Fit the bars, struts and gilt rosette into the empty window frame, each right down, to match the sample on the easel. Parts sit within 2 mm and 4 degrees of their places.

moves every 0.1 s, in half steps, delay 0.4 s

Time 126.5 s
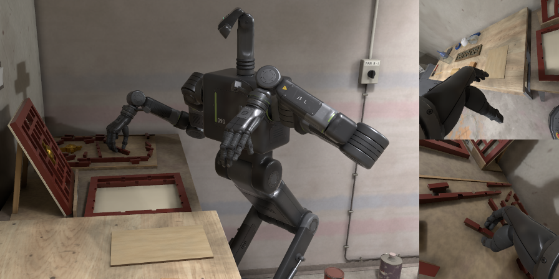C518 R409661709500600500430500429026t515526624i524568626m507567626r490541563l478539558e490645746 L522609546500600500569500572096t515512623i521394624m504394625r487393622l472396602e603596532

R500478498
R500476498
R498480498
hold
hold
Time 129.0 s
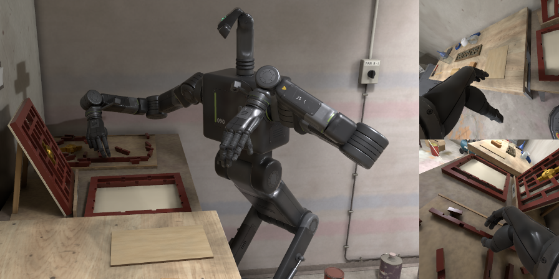C518 R403656678524597504514500401028t515525624i524568626m507568626r490540566l479539559e445624744 L522609546500600500569500572096t515512623i521394624m504394625r487393622l472396602e603596532

R502534500
R502536500t500505500i500494500m500494500
R498520500t500504500i500494500m500494500
Rt500504500i500494500m500495500
Rt500504500i500494499m500495500
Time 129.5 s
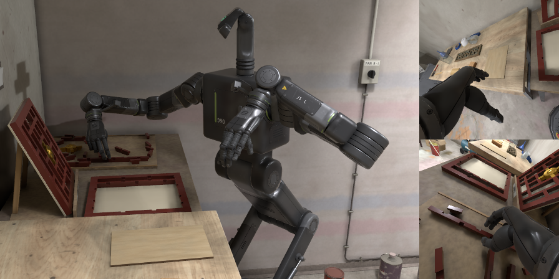C518 R403658678524597504514500401022t515528624i524565626m507565626r490540566l479539559e445625744 L522609546500600500569500572096t515512623i521394624m504394625r487393622l472396602e603596532

Rt500505500i500493499m499495500
Rt500499500i500499500m499496501
Rt500503499i499498499m499500500
Rt501509497i498496498m500499499r500500499l500500499
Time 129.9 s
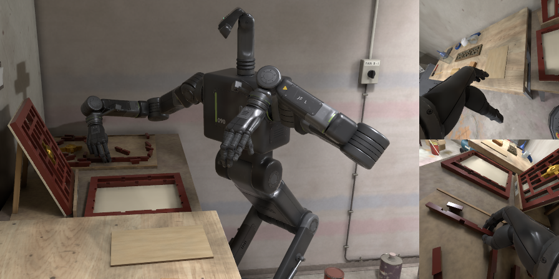C518 R403661677524597503514500401011t515533624i524558626m507559625r490540566l479539559e446627744 L522609546500600500569500572096t515512623i521394624m504394625r487393622l472396602e603596532

Rt501514496i498494498m500497498r500500497l500500497
R500506502t501515495i499493497m500495498
R500500502t501513496r500500497
R500494502r500500497l501501498
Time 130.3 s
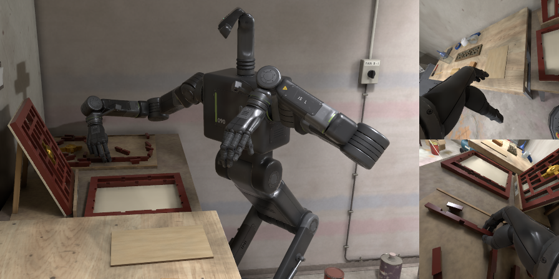C518 R403661678523597503514500401009t515532625i524556626m506557625r490540566l479539559e446627744 L522609546500600500569500572096t515512623i521394624m504394625r487393622l472396602e603596532

R500476500500498500500l501501498
R504458494500494500500t501511497i498494498r500500497l501501498
R513446470500478500500t501509498i498495499m499496499l500500498e462458493
R522448449502460500500r500501497l500500498
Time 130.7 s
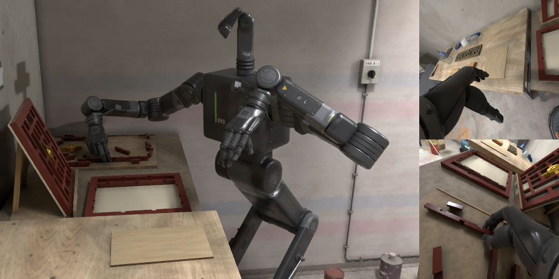C518 R403661678524597503514500401007t515535624i524556625m507558624r490540562l479539556e446627744 L522609546500600500569500572096t515512623i521394624m504394625r487393622l472396602e603596532

R524460445502456500500l500500498
R520474455502464498500t502510497i499494498m500496498r500501498l500501498e451432484
R519486463500470498500t502512496i499493497m500495497r500501498e459430485
R517490465500472500500t502513496i499492497e463440481
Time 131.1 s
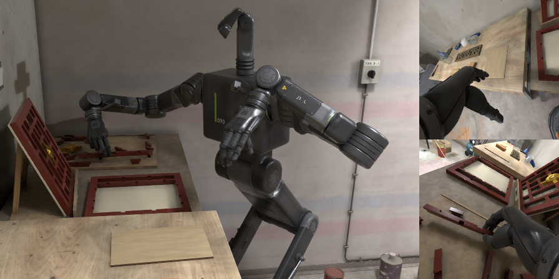C518 R404654675523597505523500403008t514534624i524557626m506558625r490540559l479540554e443623743 L522609546500600500569500572096t515512623i521394624m504394625r487393622l472396602e603596532

R517490465500472500500m500495498r500501499e469476473
R519490463500470500500r499502499e473526459
R521490457500466498500t502512496i498493497
R522490455500464498500t501509497i498495498m500496498
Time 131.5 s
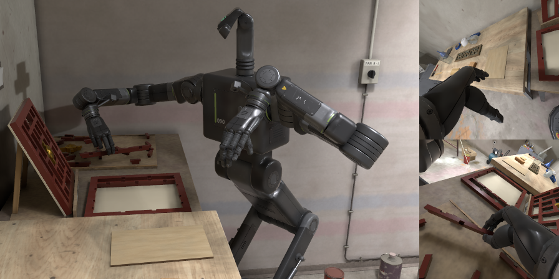C518 R409649667522597512547501412007t515534624i524556626m506557624r490541557l478541551e433610740 L522609546500600500569500572096t515512623i521394624m504394625r487393622l472396602e603596532

R524488449500460500500e469550425
R532488437500448502500m499497499e461532409
R537488423500438502500e454516394
R541488417500432500500e454502384
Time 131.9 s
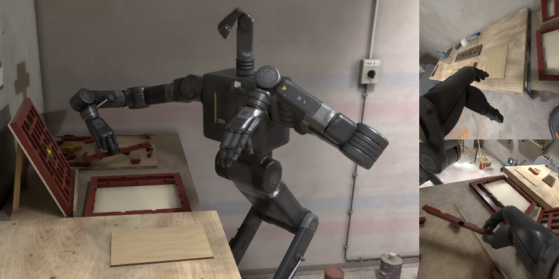C518 R412648660519597517565501424007t515534624i524556625m507557625r490543556l478541551e427611732 L522609546500600500569500572096t515512623i521394624m504394625r487393622l472396602e603596532

R541488419502432500500t502510497m500496498e460490383
R543490420500432500500t502512497i499493498m500495498e466480385
R543492420500432502500t502513496e472470385
R543494422500432502500m500495498e478458387
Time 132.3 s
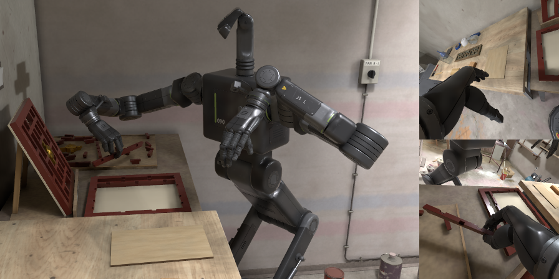C518 R418646648511597522587502451008t514534624i523556625m506558625r490543556l478541551e420619716 L522609546500600500569500572096t515512623i521394624m504394625r487393622l472396602e603596532

R543494424500432502500e484446386
R543496424500432502500e494442382
R541496425500434502500e504438384
R541498425498434500500e514438385
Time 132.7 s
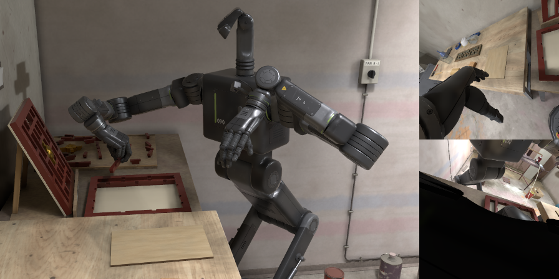C518 R426644632499597526600503496007t514534624i524556626m506557625r490543556l478541551e413616693 L522609546500600500569500572096t515512623i521394624m504394625r487393622l472396602e603596532

R541498425498432500500e524440387
R541500427498432502500e534444389
R541500427498432502500t502510497e542448394
R541502427498432502500t501509497i499494497m499496498e551452400
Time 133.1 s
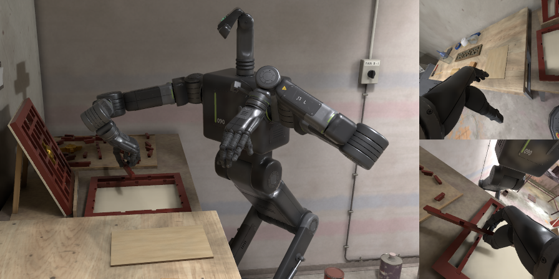C518 R433644617486596523591504541007t514535624i524556626m507557625r490543556l478541551e411605670 L522609546500600500569500572096t515512623i521394624m504394625r487393622l472396602e603596532

R542504429498432502500t501508498i499494498e559454404
R542506429498432502500t501510497e567448408
R542508429498432500500t502509498i499495499m500497499e573442415
R540512429498432500500t502511497i499494498m500496499e577446423
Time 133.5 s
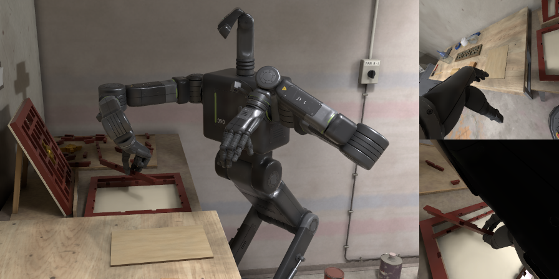C518 R441644601477596513564504577007t515534624i524556626m507557625r490543556l478541551e417593648 L522610546500600500569500572096t515512623i521394624m504394625r487393622l472396602e603596532

R536514431498434500500t502512496e568480438
R534520437498438502500t502513496i498493497m500495498e552520452
R528526451498450500500e535550465
R517534469498468500500m500494497e519552481
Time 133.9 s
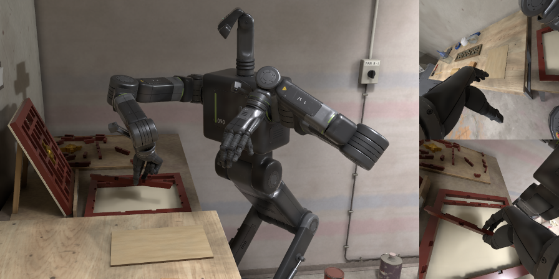C518 R449646586473596502523505597008t514534624i524556626m506557625r490543556l478541551e430584630 L522610546500600500569500572096t515512623i521394624m504394625r487393622l472396602e603596532

R508532486498484500500t501510497i499494498m500495498e508544494
Rt501509497m500496498e504526496
R502506500498498500500
R500498502
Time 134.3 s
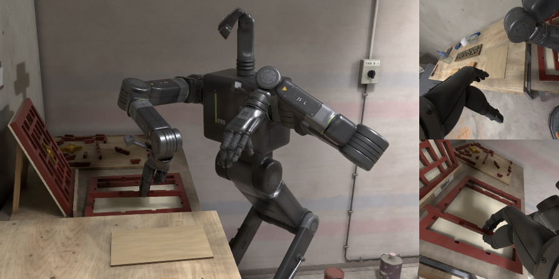C518 R455651574474596491485505599007t515534624i523556626m506557625r490543556l478541551e441585620 L522610546500600500569500572096t515512623i521394624m504394625r487393622l472396602e602596532

Rm499497499
hold
hold
hold
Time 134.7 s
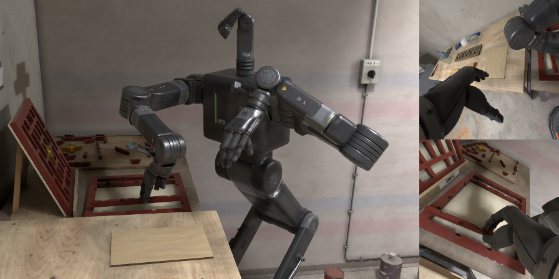C518 R455654572475596489480506598008t515534624i523556626m507557624r490543556l478541551e442591619 L522610546500600500569500572096t515512623i521394624m504394625r487393622l472396602e602596532

hold
hold
hold
R500496506
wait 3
R500498508496506500500
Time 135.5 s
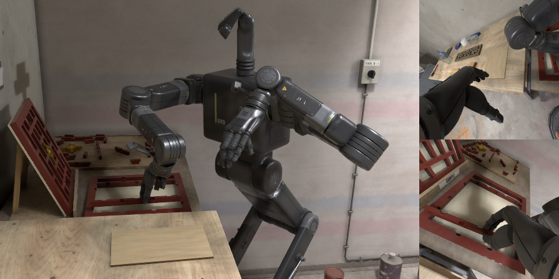C518 R455654573475596489481507598008t514534624i523556626m506557625r490543556l478541551e442591619 L522610546500600500569500572096t515512623i521394624m504394625r487393622l472396602e602596532

R500500512492510500500
R500508512
R500516508496504500500e494520506
R500518504
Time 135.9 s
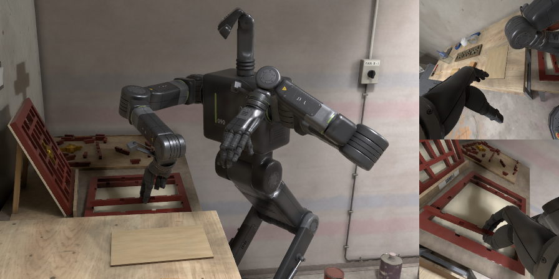C518 R455654573475596489481507598008t514534624i523556626m506557625r490543556l478541551e441591620 L522610546500600500569500572096t515512623i521394624m504394625r487393622l472396602e602596532

R500514502
R504508502
R508506504500500498500
R506504504500500496500
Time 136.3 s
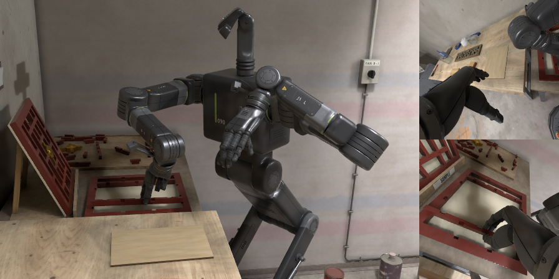C518 R455656574474596486485510598008t514534624i523556626m506557625r490543556l478541551e439592621 L522609546500600500569500572096t515512623i521394624m504394625r487393622l472396602e602596532

R500504504502500494500
R498502506m500495498
R498502510t501511497m500495497e496492502
R498502512500500502500t500508498i499495498m500496498e498490500
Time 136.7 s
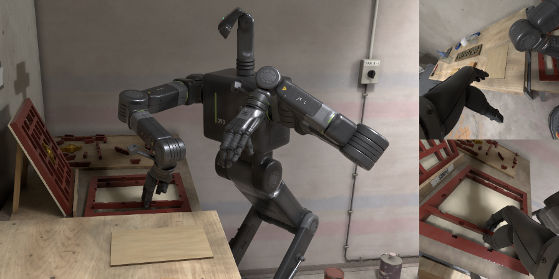C518 R456659574474596486486510598008t515534624i523556626m506557625r490543556l478541551e439594621 L522610546500600500569500572096t515512623i521394624m504394625r487393622l472396602e602596532

R498502512502500502500
R498502510506500504500t500509498
R498504510508500504500m500497499e510516492
R498504508508502502500t501513496e510518494
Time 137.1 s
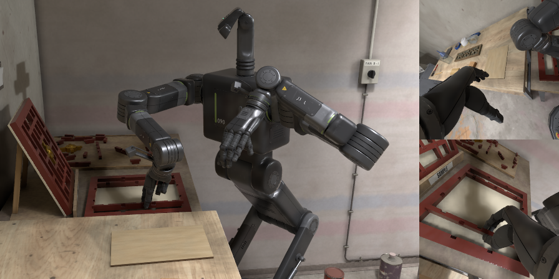C518 R456660575477596487486510598008t515534624i523556626m506557624r490543556l478541551e439595622 L522610546500600500569500572096t515512623i521394624m504394625r487393622l472396602e602596532

R498504506508504500500t502515495
R500502500508502500500t502516495m500498499
R502502494508500500500t501512497
R502502494506500500500t501512497i499495499m499495498
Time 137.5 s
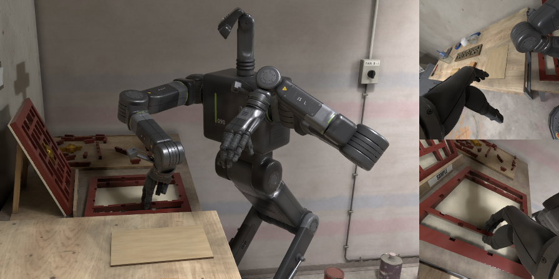C518 R456660576474596490486506599008t514531625i523554625m506555624r490543556l478541551e439595621 L522610545500600500569500572096t515512623i521394624m504394625r487393622l472396602e602596532

R500506496i499493498m499494497
R500506500m499493497
hold
R500504500500500498500
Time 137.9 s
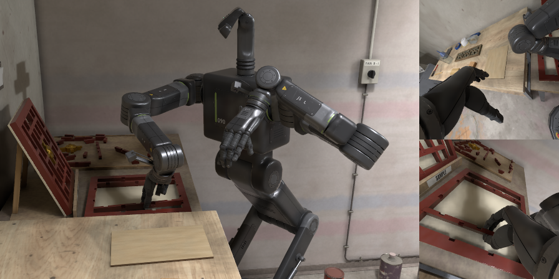C518 R456660576475597496487501599007t514535624i524556625m507558625r490543556l478541551e442596619 L522609546500600500570500572096t515512623i521394624m504394625r487393622l472396602e602596532

hold
hold
R500502498504500502500e514490490
R498500496508502504500e525484479
R498500494508504504500
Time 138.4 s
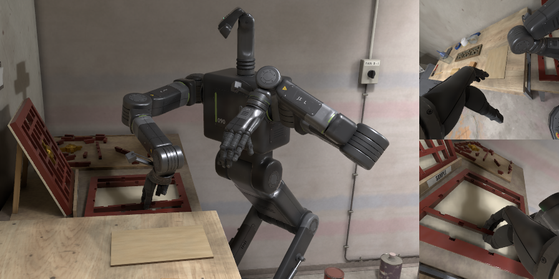C518 R456661576474597497487500599007t514535624i524556626m506558624r490543556l478541551e443597619 L522609546500600500569500572096t515512623i521394624m504394625r487393622l472396602e602596532

R498502494502506502500
R500504498496504502500
R500504502490500502500t501510497m500494498
R500504504488498502500t501511496m500493497e484506511
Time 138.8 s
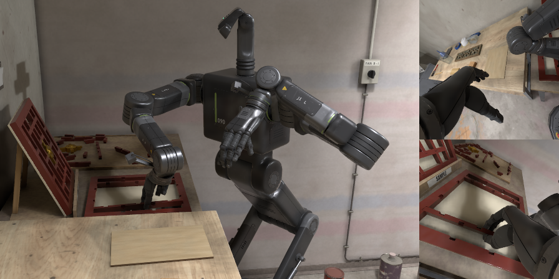C518 R456661576474596500488497599007t514535624i524556626m506558624r490543556l478541551e445595617 L522610546500600500569500572096t515512623i521394624m504394625r487393622l472396602e602596532

R500502506488498500500t501510497m500494497
R500504504t502511496e488516510
R500506502t502512496e496518504
Rt502513496
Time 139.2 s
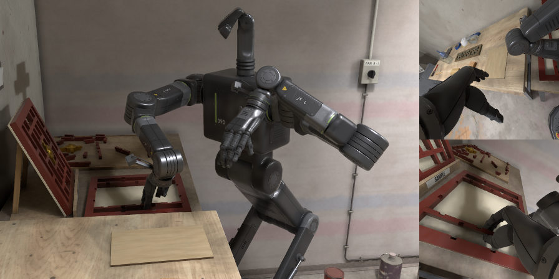C518 R456661575472596500490497599007t514535624i524556626m506558625r490543556l478541551e446595617 L522609546500600500569500572096t515512623i521394624m504394625r487393622l472396602e602596532

hold
hold
R500504502
hold
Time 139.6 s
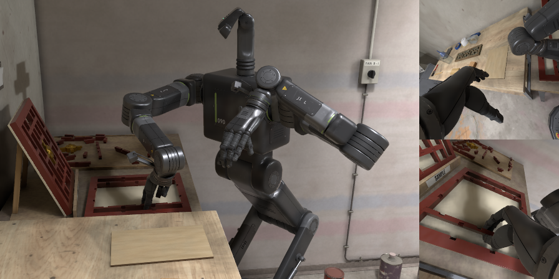C518 R456662575472596495489502599007t514534624i524556626m506557624r490543556l478541551e443597619 L522609546500600500569500572096t515512623i521394624m504394625r487393622l472396602e602596532

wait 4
Rt501506499i499497499m500498500
R500502502t500501500i500499500m500499500
Rt500499500i500501500m500501500
R500500502t500499500i500502500m500502500
Rt500498499i500503499m500503500
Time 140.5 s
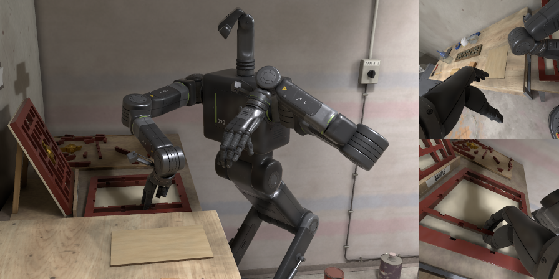C518 R456662575472596495489502599007t514534624i524555626m507557623r490543556l478541551e443598619 L522609546500600500569500572096t515512623i521394624m504394625r487393622l472396602e602596532

R500494502t500497500i500503500m500504501
R498476502t501492500i500511500m500511502r500498504l500499502e500482498
R494452506500506500500t501494500m500513502r500499503l500498505e496460500
R479430523500524500500t501497500m500506501r500498507l500499504e478440515
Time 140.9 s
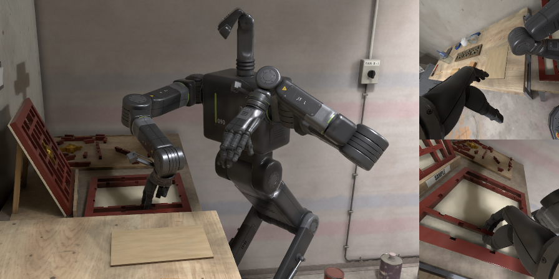C518 R456662575472596495489502599011t514532625i524557626m507558623r490543556l478541551e443598619 L522610546500600500569500572096t515512623i521394624m504394625r487393622l472396602e602596532

R461422541500546498500r500500504e463432529
R444428556500564496500r500500504l501500502e446440550
R434440564500576494500r500500502e434458568
R430456568500580494500r500500502l500500502e431480576
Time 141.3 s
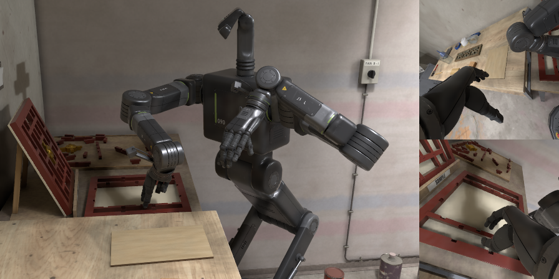C518 R455656576472596495492502600028t515525624i524567625m507569625r490542559l478540554e442594619 L522609546500600500569500572096t515512623i521394624m504394625r487393622l472396602e602596532

R430464570498580494500r500500502l500500502e429492587
R432470568498578496500e435494590
R430474570498580496500r500499501e437498602
R430478570498580496500e446494606
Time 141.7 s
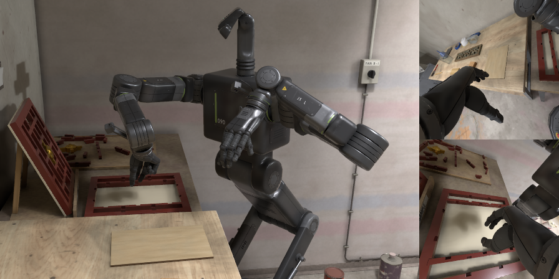C518 R445643587475597507534503594028t515525624i524568625m507568625r490541564l478540557e432583628 L522610546500600500569500572096t515512623i521394624m504394625r487393622l472396602e602596532

R430480570496580496500l501499501
R430484570496578498500
R430486570494580498500
R430488572494580498500e476500625
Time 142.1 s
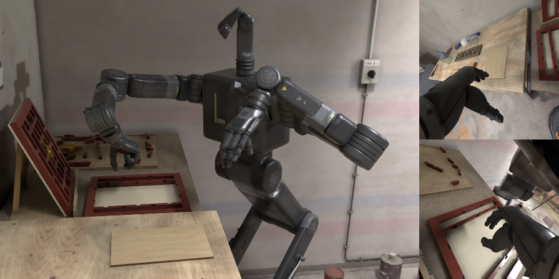C518 R431638600484597516578502563028t515525624i524568625m507568625r490541566l478540559e419581646 L522610546500600500569500572096t515512623i521394624m504394625r487393622l472396602e603596532

R430488572494578498500
R430490572496578500500
R432494572496578500500
R434494572496578502500
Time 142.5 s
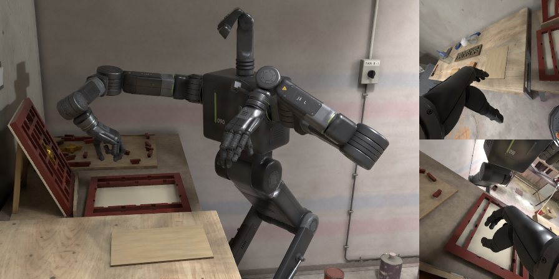C518 R418635613495598519599502515028t515525624i524568625m507568625r490540566l479539560e411581668 L522609546500600500569500572096t515512623i521394624m504394625r487393622l472396602e603596532

R432494572494580502500e518506617
R432496572494580504500e524506609
R434498570496578504500e532510603
R434498570496578504500e535514597
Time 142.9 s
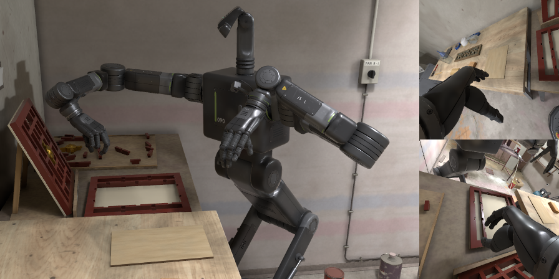C518 R405634627505599516593501462028t515525624i524568625m507568625r490540566l479539560e409582691 L522609546500600500569500572096t515512623i521394624m504394625r487393622l472396602e603595533

R434500570498578504500
R434502570498578504500
R434502570498578506500
R436504570498578506500
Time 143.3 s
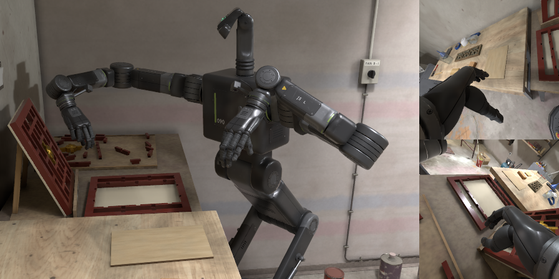C518 R392634640510599509560501420028t515525624i524568625m507568625r490540566l479539560e414584713 L522609546500600500569500572096t515512623i521394624m504394625r487393622l472396602e603596532

R434506570500580506500
R436510568500578506500
R436512568502578506500
R436514566502578506500
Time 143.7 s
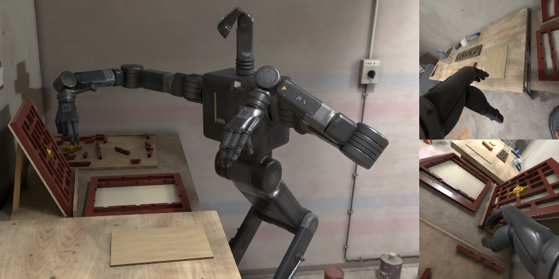C518 R379634654510600502512501401028t515525624i524568625m507568625r490540566l479539560e421587729 L522609546500600500569500572096t515512623i521394624m504394625r487393622l472396602e603596532

R436514566502580506500
R436520566502580506500
R436524566504580504500e512508512
R434530566504580504500e502506502
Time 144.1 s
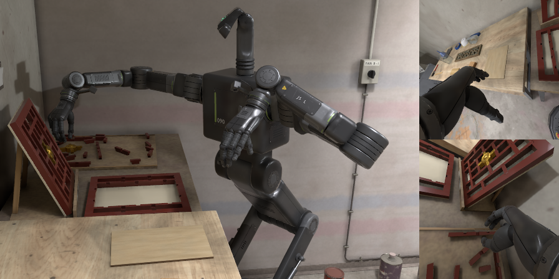C518 R366637668506600498459501409028t515525624i524568625m507568625r490540566l479539560e429591740 L522609546500600500569500572096t515512623i521394624m504394625r487393622l472396602e603596532

R434538564506578504500
R442550556506568504500
R454560546504556502500
R473558527504536500500
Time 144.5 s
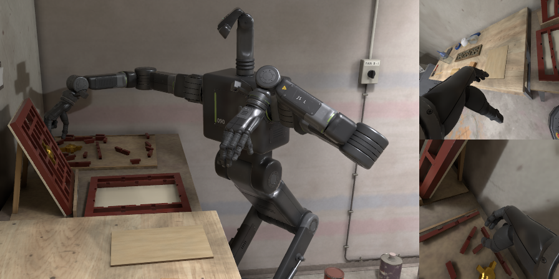C518 R354641681502600497418500442028t515525624i524568625m507568625r490540566l479539560e433592744 L522609546500600500569500572096t515512623i521394624m504394625r487393622l472396602e603596532

R488546510
R498526500502504500500
hold
hold
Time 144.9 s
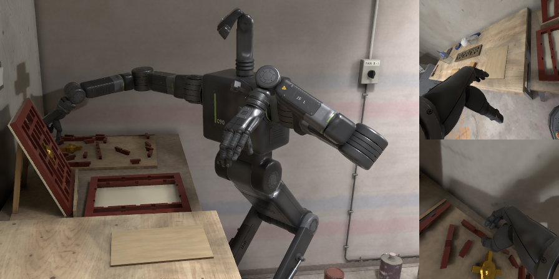C518 R343651692500600499402500482028t515525624i524568625m507568625r490540566l479539560e431592742 L522609546500600500569500572096t515512623i521394624m504394625r487393622l472396602e602596532

R502498498
hold
hold
R502498498
R502498494
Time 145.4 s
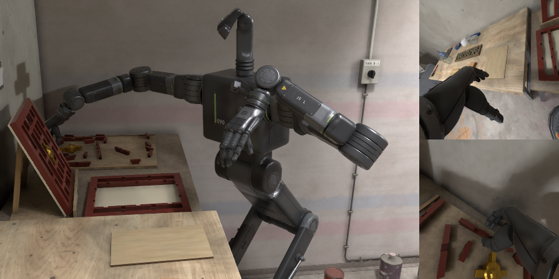C518 R342656693500600500401500486028t515525624i524568625m507568625r490540566l479539560e430592740 L522609546500600500569500572096t515512623i521394624m504394625r487393622l472396602e602596532

hold
R502498494
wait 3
R504510500t500504500i500496500m500497500
R504522500t500505500i500495500m500496500
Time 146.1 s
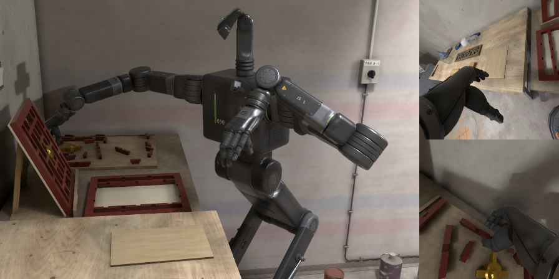C518 R342656692500600500401500486028t515525624i524568625m507568625r490540566l479539560e430592740 L522609546500600500569500572096t515512623i521394624m504394625r487393622l472396602e602596532

R504524500t500505500i500495500m500496500
R502516498500500502500t500504500i500495500m500496500
Rt500504500i500495500m500496500
Rt500504500i500495500m500496500
Rt500504500i500494500m500495500
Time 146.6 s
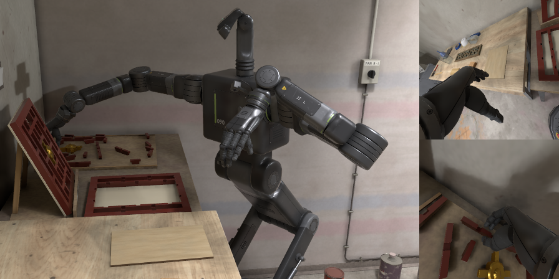C518 R342659692500600500401500486021t515529624i524564625m507565625r490540566l479539560e430592740 L522609546500600500569500572096t515512623i521394624m504394625r487393622l472396602e602596532

Rt500505500i500494500m500495500
Rt500500499i500499499m500495500
Rt500504499i499497499m500499500
Rt501509497i499495498m499498498r500500499l500501499
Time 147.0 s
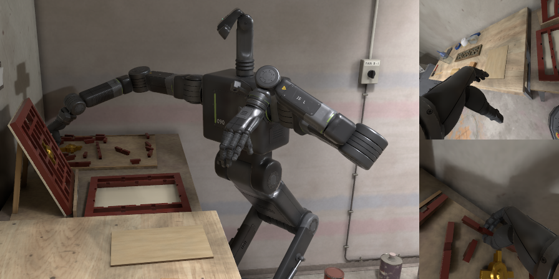C518 R342661692499600500401499486011t515534625i524559626m507560625r490540566l479539560e429593740 L522609546500600500569500572096t515512623i521394624m504394625r487393622l472396602e602596532

Rt501515496i499493498m499497498r500500497l501500497
R500494498t501515495m499495497l501500497
R500486498i498492497r500500497l501500497
R500470498r500500497l501500497
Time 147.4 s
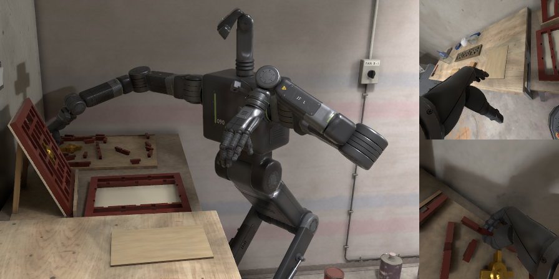C518 R342660692499600500401499486009t515533625i524557626m507558626r490540566l479539560e429593740 L522609546500600500569500572096t515512623i521394624m504394625r487393622l472396602e602596532

R506454498500496500500t502513496
R528432495502486500500r500500497l500500498
R556416492502472500500
R586420489502454498500r500501497l500501498
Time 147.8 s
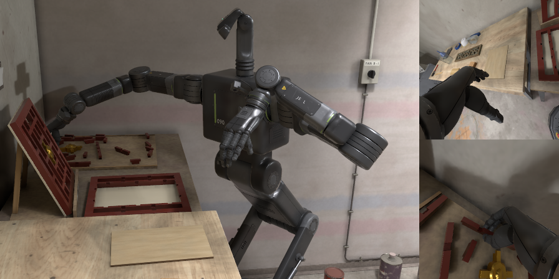C518 R342659692500600500401500486007t515535624i524557626m506558625r490540562l479539556e429593740 L522609546500600500569500572096t515512623i521394624m504394625r487393622l472396602e602596532

R606434486502442498500
R611450480502436498500e560516548
R611460474502434498500r500501498l500501499e555520538
R605470468500432498500
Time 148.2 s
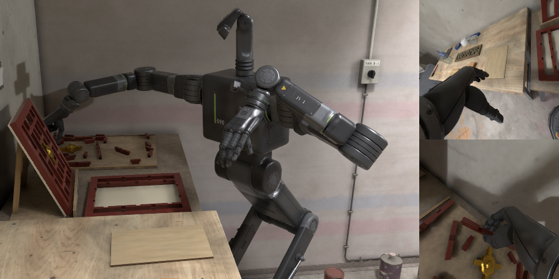C518 R349646691499600500403499474007t515535624i524557626m506558625r490540559l479539554e434592744 L522609546500600500569500572096t515512623i521394624m504394625r487393622l472396602e602596532

R599476465502432498500
R595480459502432498500r499502499l500501499
R589484457502434498500
R584486451502434498500
